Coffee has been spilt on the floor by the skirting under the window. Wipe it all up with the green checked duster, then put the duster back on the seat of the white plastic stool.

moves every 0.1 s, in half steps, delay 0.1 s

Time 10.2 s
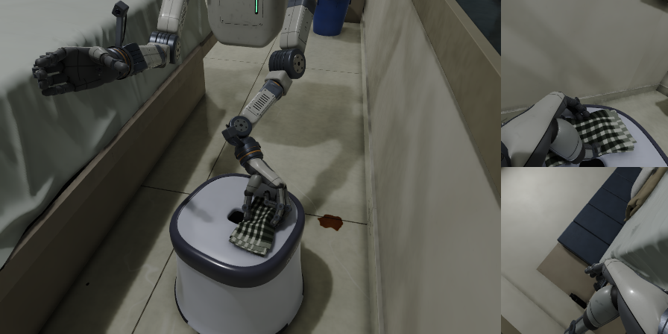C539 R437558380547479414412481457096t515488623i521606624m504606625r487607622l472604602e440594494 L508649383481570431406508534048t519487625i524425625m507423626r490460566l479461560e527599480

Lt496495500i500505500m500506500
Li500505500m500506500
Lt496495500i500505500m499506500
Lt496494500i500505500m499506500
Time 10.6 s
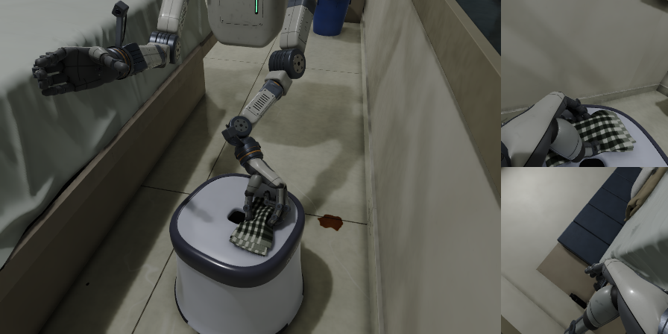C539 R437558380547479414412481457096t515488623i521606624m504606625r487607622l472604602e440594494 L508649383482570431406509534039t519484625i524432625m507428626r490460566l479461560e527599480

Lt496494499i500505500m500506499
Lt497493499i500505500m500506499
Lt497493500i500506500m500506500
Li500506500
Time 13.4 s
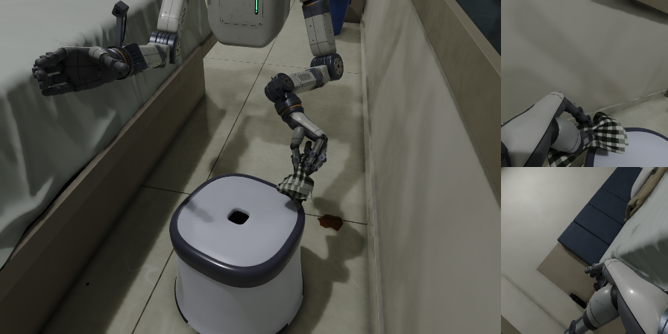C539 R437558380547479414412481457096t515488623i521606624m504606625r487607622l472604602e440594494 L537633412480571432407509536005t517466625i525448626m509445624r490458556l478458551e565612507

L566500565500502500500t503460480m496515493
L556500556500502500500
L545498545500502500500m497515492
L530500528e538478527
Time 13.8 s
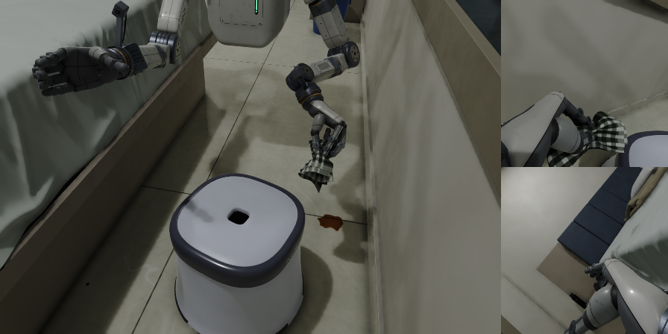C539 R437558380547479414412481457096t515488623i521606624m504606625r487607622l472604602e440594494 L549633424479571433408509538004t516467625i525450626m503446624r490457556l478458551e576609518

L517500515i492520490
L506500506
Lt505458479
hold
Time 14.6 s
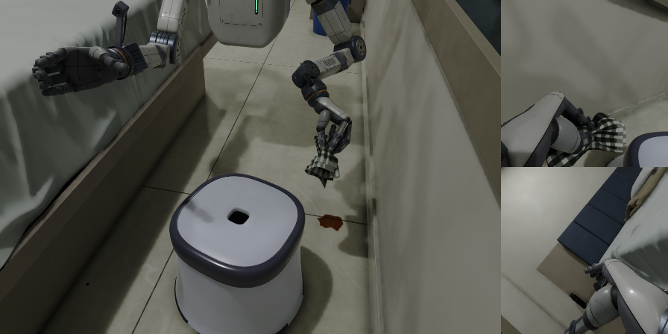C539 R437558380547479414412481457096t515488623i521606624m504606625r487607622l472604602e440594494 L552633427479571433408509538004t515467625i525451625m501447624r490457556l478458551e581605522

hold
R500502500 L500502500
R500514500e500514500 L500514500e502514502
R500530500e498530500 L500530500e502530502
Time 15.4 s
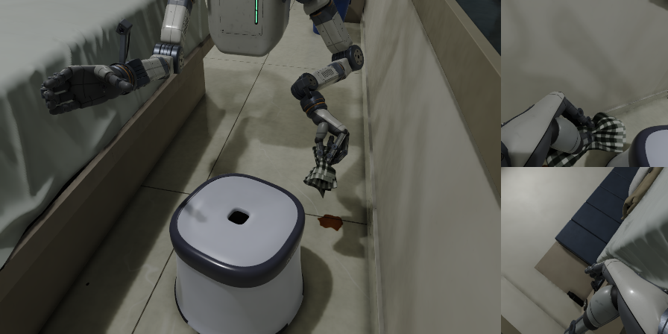C539 R437569380547479414412481457096t515488623i521606624m504606625r487607622l472604602e442602495 L552644427479571433408508538004t515467625i525451625m501447624r490457556l478458551e581613522

R500536500e496540500 L500536500e502540500
R500538500e496540500 L500538500e502540500
R500532500e488538499 L500532500e502538498
R500518500e486524499 L500516500e502528498
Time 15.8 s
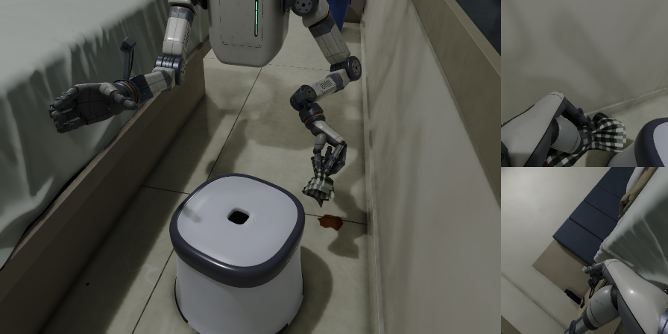C539 R437577380546479414412481457096t515488623i521606624m504606625r487607622l472604602e442611494 L552652427479571433408508538004t515467625i525451625m501447624r490457556l478458551e581622522

hold
hold
hold
hold
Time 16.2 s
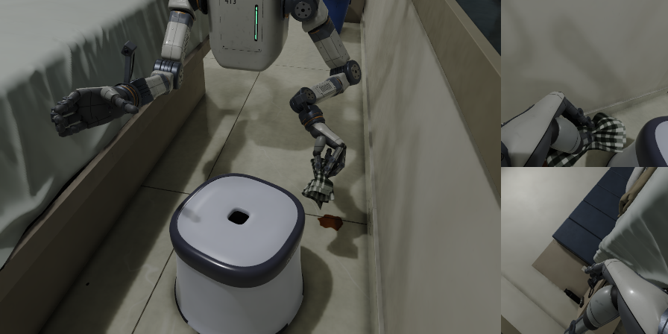C539 R437578380546479414412481457096t515488623i521606624m504606625r487607622l472604602e440614494 L552653427479571433408509538004t515467625i525451625m501447624r490457556l478458551e581626522

R500500500 L500502500
hold
hold
L504512504
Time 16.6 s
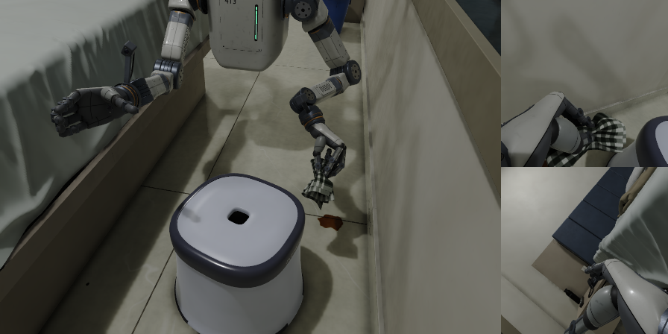C539 R437578380547479414412481457096t515488623i521606624m504606625r487607622l472604602e440614494 L552653427479571433408509538004t515467625i525451625m501447624r490457556l478458551e581625522

L507528509500502500500
L513554515
L520576523
L524592528500502500500
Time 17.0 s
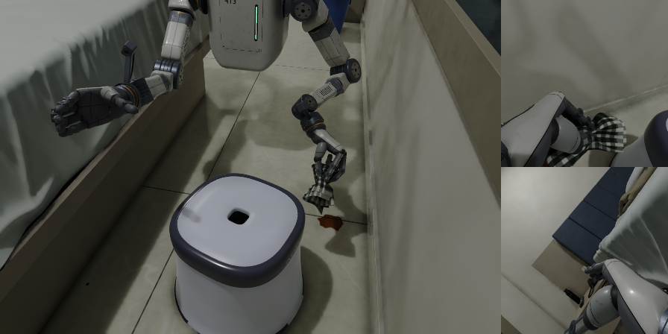C539 R437578380547479414412481457096t515488623i521606624m504606625r487607622l472604602e440614494 L554662429479571433408509538004t515467625i525451625m501447624r490457556l478458551e582625525

L528600530
L530604532
L528600534500502500500
L532598536
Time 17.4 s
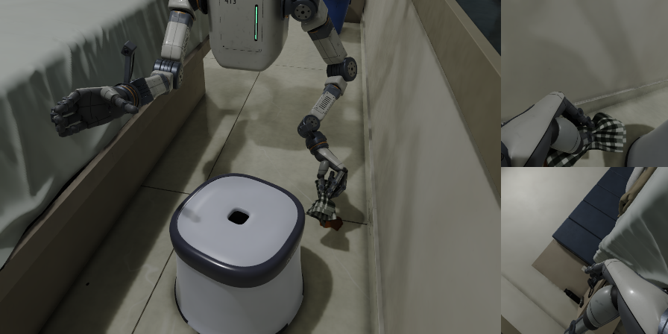C539 R437578380547479414412481457096t515488623i521606624m504606625r487607622l472604602e440614494 L560683436478571433408508539004t515467625i525451625m501447624r490457556l478458551e580626531

L535596538
L535592538
L534582536
L526570528
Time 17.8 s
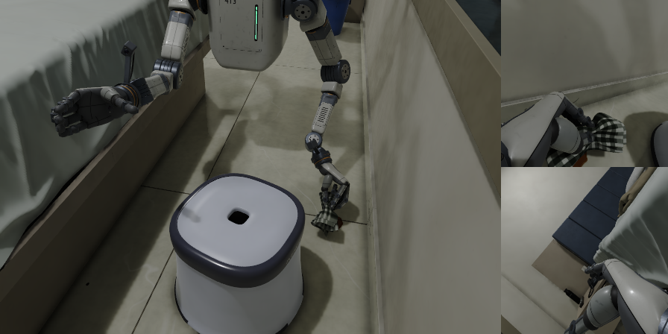C539 R437578380547479414412481457096t515488623i521606624m504606625r487607622l472604602e440614494 L567704444477571433409508540004t515467625i525451625m501447624r490457556l478458551e575629534

L517556517
L509548511
L507544509500500500500
L501532514500502500500
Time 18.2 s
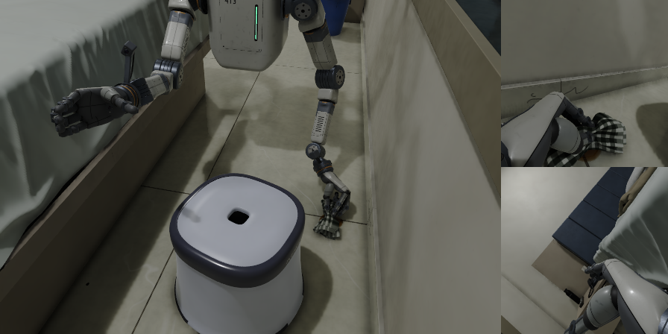C539 R437578380547479414412481457096t515488623i521606624m504606625r487607622l472604602e440614494 L570716448477571433409509540004t515467625i525451625m501447624r490457556l478458551e570632530

L499516520500504500500
L509508519502498500500
L519506511502490498500
L516504495502488498500
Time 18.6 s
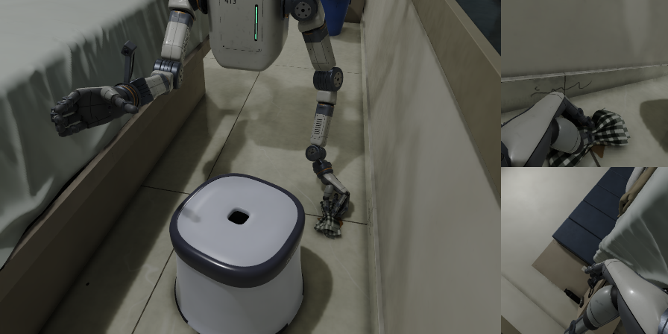C539 R437578380546479414412481457096t515488623i521606624m504606625r487607622l472604602e440614494 L571718451477570433409508540004t515467625i525451625m502447624r490457556l478458551e569632528

L511502481502490500500
L504502474
L496502470500500500500
L486502471500506498500
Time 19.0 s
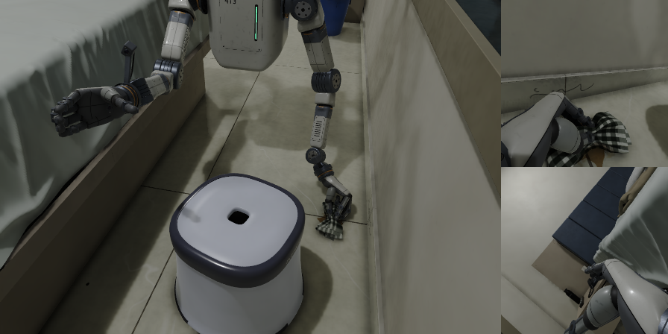C539 R437578380547479414412481457096t515488623i521606624m504606625r487607622l472604602e440614494 L573719447480571432407508535003t515467625i525451625m502448623r490457556l478458551e567633526

L477502478500510500500
L474502498500514500500
L473502516500516500500
L478504527500514500500e517494513
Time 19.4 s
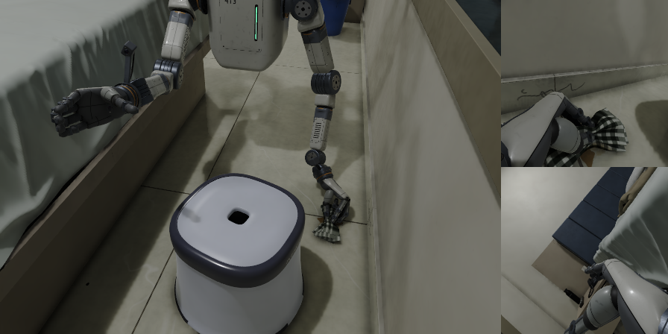C539 R437578380547479414412481457096t515488623i521606624m504606625r487607622l472604602e440614494 L569718445476571434410509543003t515467625i525451625m502447623r490457556l478458551e566634524

L488504527502510500500
L495504520
hold
L496504506
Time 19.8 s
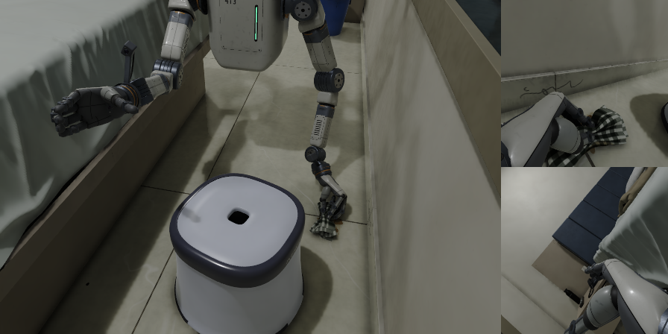C539 R437578380547479414412481457096t515488623i521606624m504606625r487607622l472604602e440614494 L567718448472571435413509548003t515467625i525451625m502448623r490457556l478458551e569632526

hold
hold
L498508506
L498512506
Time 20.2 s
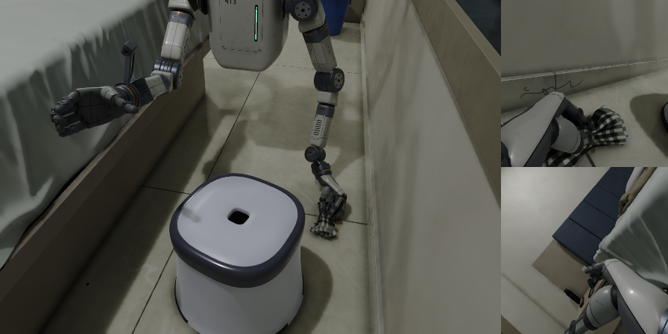C539 R437578380547479414412481457096t515488623i521606624m504606625r487607622l472604602e440614494 L567718448472571435413509548003t516467625i525451625m502448623r490457556l478458551e569633526

L498512506
hold
hold
hold
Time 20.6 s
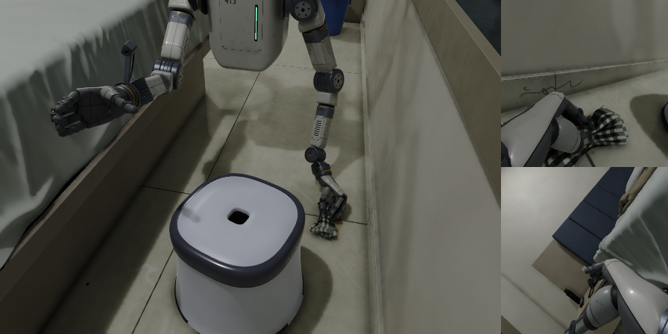C539 R437578380546479414412481457096t515488623i521606624m504606625r487607622l472604602e440614494 L567719448472570435413510548003t516467625i525451625m502448623r490457556l478458551e569633526

L501510518502500500500
L506508530502498500500
L517506541502492500500
L529506542502486500500
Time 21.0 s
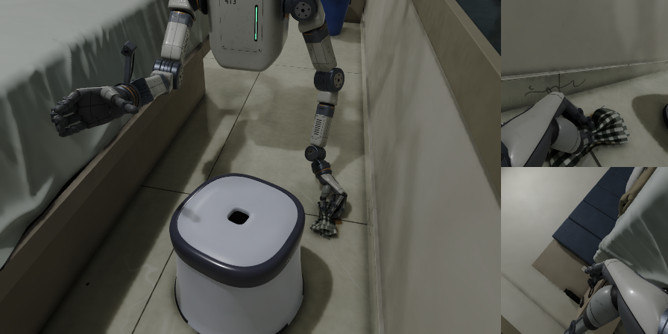C539 R437578380547479414412481457096t515488623i521606624m504606625r487607622l472604602e440614494 L568719451473570434412510546003t516467625i525451625m502448623r490457556l478458551e569632527

L541504521502478500500
L545504491502472500500
L533504458502476500500
L512504437502484500500
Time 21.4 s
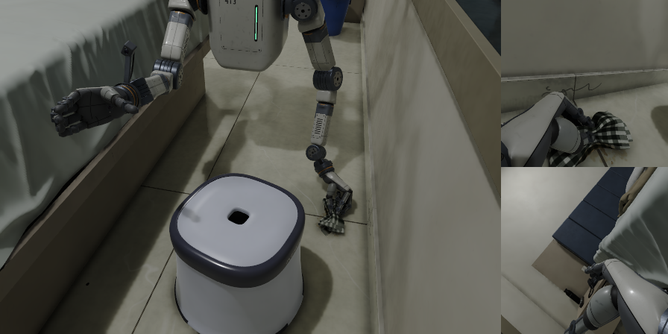C539 R437578380547479414412481457096t515488623i521606624m504606625r487607622l472604602e440614494 L576719452483570431406509532003t516468625i525451625m502448623r490457556l478458551e569633529

L491504429502496498500
L473504432502506498500
L453504449500520500500
L444504472500528502500
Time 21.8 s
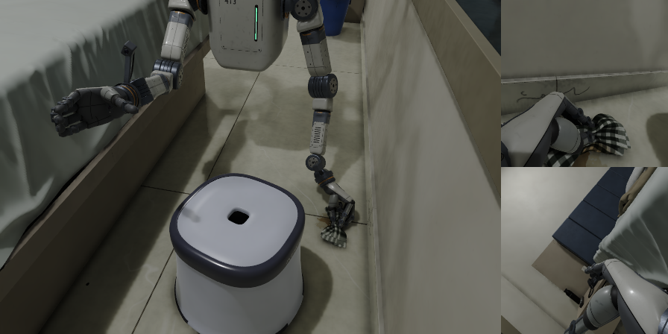C539 R437578380546479414412481457096t515488623i521606624m504606625r487607622l472604602e440614494 L573719438484571431406509532003t515467625i525451625m502448623r490457556l478458551e563635519

L447504508502532500500
L455504541502530500500
L473504566500522500500e533488542
L493504578500512502500e533486544
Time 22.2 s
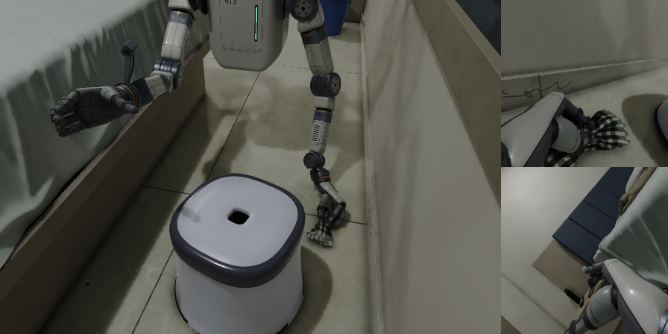C539 R437578380547479414412481457096t515488623i521606624m504606625r487607622l472604602e440614494 L564719442470571436414509551003t516467625i525451625m502448623r490457556l478458551e566634520

L511504579502502502500e527486546
L525506574502494500500e521488544
L540506561502484500500
L551504544502476500500
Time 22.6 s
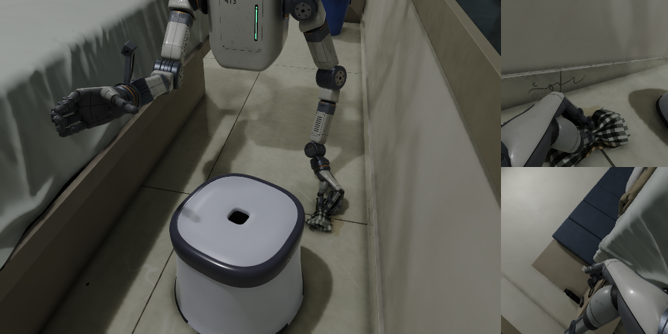C539 R437578380547479414412481457096t515488623i521606624m504606625r487607622l472604602e440614494 L567719456470570436414509550003t516467625i525451625m502448623r490457556l478458551e571631529

L557504514502468500500
L552504479502466498500
L537504450500472498500
L516504435500482500500
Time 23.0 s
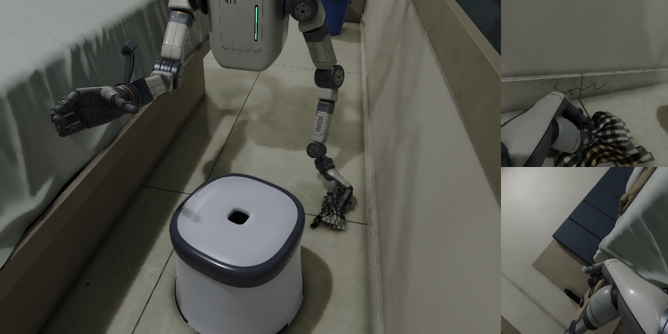C539 R437578380547479414412481457096t515488623i521606624m504606625r487607622l472604602e440614494 L578719454485570430405509529003t516467625i525451625m502449623r490457556l478458551e569633529

L497502428
L481502427502500500500
L466504436502510498500
L453504447500518500500
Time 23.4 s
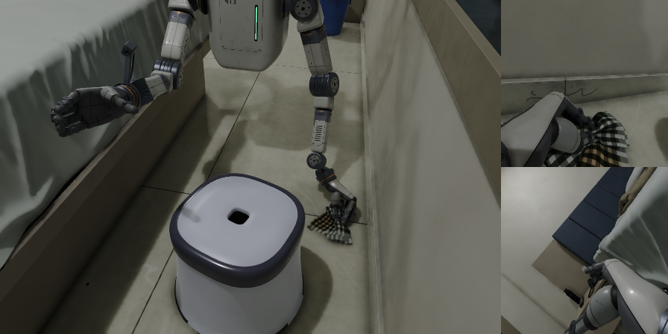C539 R437578380546479414412481457096t515488623i521606624m504606625r487607622l472604602e440614494 L576719441487571431404509528003t515467625i525451625m502448623r490457556l478458551e565634521

L446504474500528502500
L442504504502534500500
L453504537502530500500
L470504560500524500500
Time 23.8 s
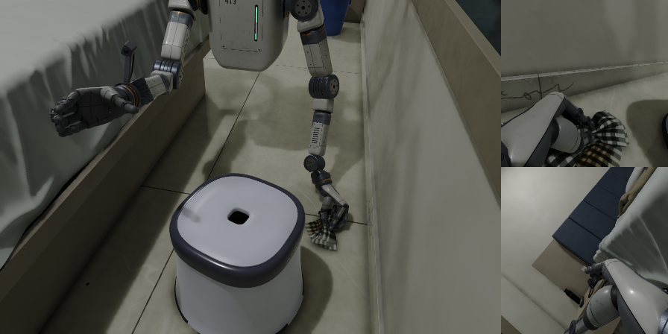C539 R437578380546479414412481457096t515488623i521606624m504606625r487607622l472604602e440614494 L565719438473571435412509546003t516467625i525451625m502448623r490457556l478458551e564634517

L489504573500514500500e535486544
L505504578
L523504574502496500500
L536504567502488500500
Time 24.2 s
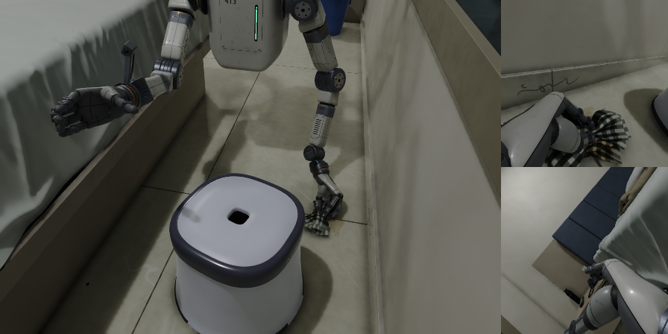C539 R437578380547479414412481457096t515488623i521606624m504606625r487607622l472604602e440614494 L564719452468570436416509553003t516467625i525451625m502448623r490457556l478458551e570632526

L549504547502478500500
L557502522500470500500
L553502488500468500500
L541502457502470500500
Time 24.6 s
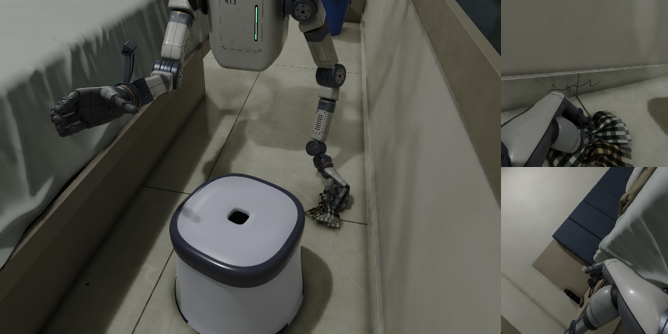C539 R437578380547479414412481457096t515488623i521606624m504606625r487607622l472604602e440614494 L575719459479570432408509538003t516467625i525451625m502448623r490457556l478458551e572631532

L522502435502478500500
L503502430500488500500
L485502427500498500500
L471504430500506500500
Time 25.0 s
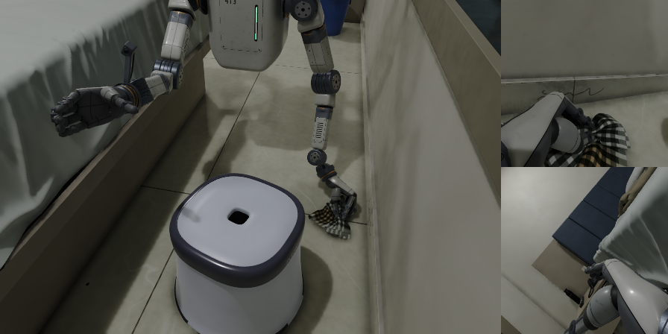C539 R437578380546479414412481457096t515488623i521606624m504606625r487607622l472604602e440614494 L578719446488570430404509526003t515467625i525451625m502448623r490457556l478458551e567634525

L456504443502516500500
L444504462502526500500
L444504496500532500500
L448504529500534500500
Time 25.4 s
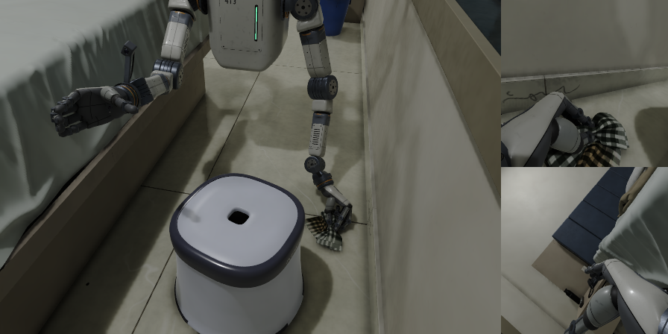C539 R437578380546479414412481457096t515488623i521606624m504606625r487607622l472604602e440614494 L569719436479571433408509539003t515467625i525451625m502448623r490457556l478458551e563635516

L464504556502526500500e535490538
L483504571502516500500
L503504576
L517504575500500502500
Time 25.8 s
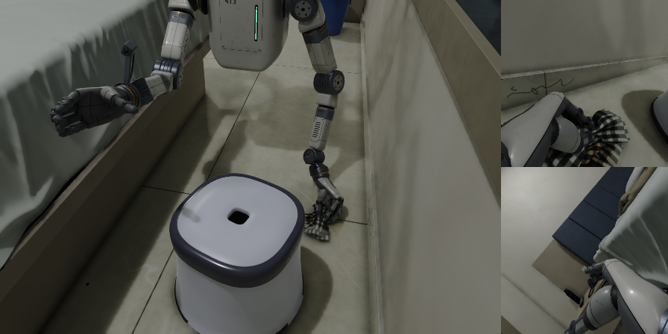C539 R437578380547479414412481457096t515488623i521606624m504606625r487607622l472604602e440614494 L563719447468571437416509553003t516467625i525451625m502448623r490457556l478458551e569633523

L533504568500490500500
L546504557502480500500
L554502528502472500500
L554502498502466500500
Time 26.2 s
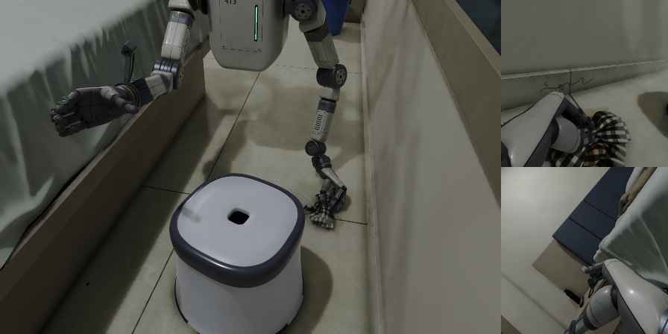C539 R437578380547479414412481457096t515488623i521606624m504606625r487607622l472604602e440614494 L571719460474570434411509545003t516467625i525451625m502448623r490457556l478458551e572631532

L544502465500470500500
L528502442500476500500
L509502428
L491504427502494500500
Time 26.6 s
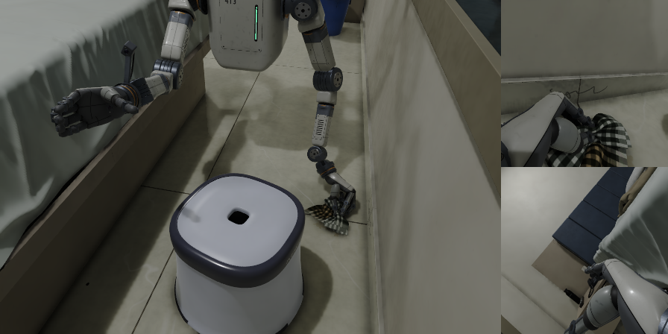C539 R437578380547479414412481457096t515488623i521606624m504606625r487607622l472604602e440614494 L579719451487570430404509527003t515467625i525451625m502448623r490457556l478458551e569633528

L475504430502504500500
L460504437500512500500
L447504458500524500500
L439504484502530500500
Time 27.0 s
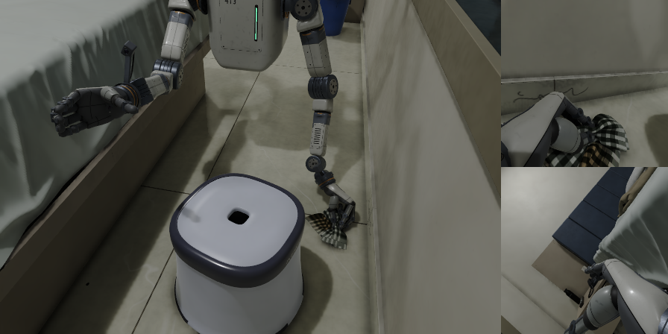C539 R437578380546479414412481457096t515488623i521606624m504606625r487607622l472604602e440614494 L573719437483570431406509532003t515467625i525451625m502448623r490457556l478458551e563635517

L447504518502532500500e523494516
L459504549500530500500e534490532
L479504569500520502500
L495504576502510502500
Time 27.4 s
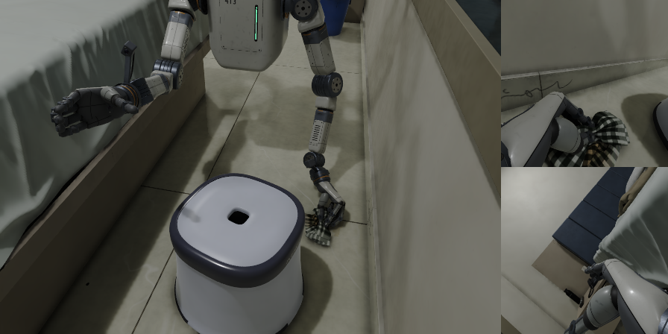C539 R437578380546479414412481457096t515488623i521606624m504606625r487607622l472604602e440614494 L563719442469570436415510551003t516467625i525451625m502448623r490457556l478458551e567633519

L513504577502502500500
L527504572502494500500
L540504559502486500500
L543504545500480500500
